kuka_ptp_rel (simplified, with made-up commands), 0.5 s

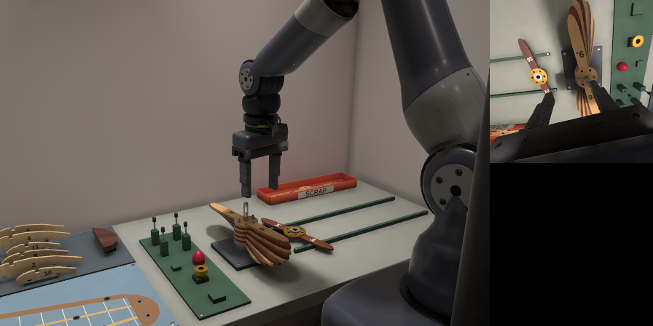R joints -9 34 93 0 52 -1, 484 69 140, 0 0 -100, -17 98 0, 63. Torso joints 519. Base. Camera -277 539 476, 83 -47 -30, -50 -87 0

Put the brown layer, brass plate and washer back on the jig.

PTP_REL {A1 10.67, A2 5.61, A3 2.07, A4 0.04, A5 -7.65, A6 -10.72}
